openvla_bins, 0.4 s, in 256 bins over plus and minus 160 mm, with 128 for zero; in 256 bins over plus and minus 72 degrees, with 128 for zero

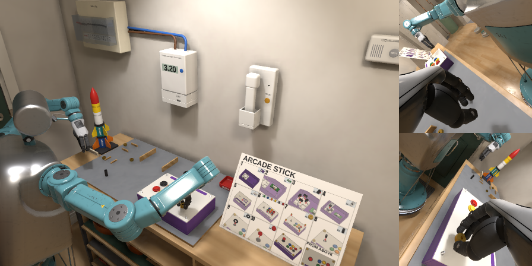R -60 258 1041, 1 88 47, -67 -34 66, 13, tips 15 33 124, 24 61 125, 6 60 125. L -559 73 1385, 1 89 46, -69 -33 65, 15, tips 15 -32 124, 24 -62 125, 6 -61 125. Base. Camera 842, -1 -89 -46

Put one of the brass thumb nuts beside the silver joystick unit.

134 142 124 128 128 128 0 128 128 128 128 128 128 128 128 128 128 128 128 128 128 128 39 128 128 128 128 128 128 128 128 128 128 128 128
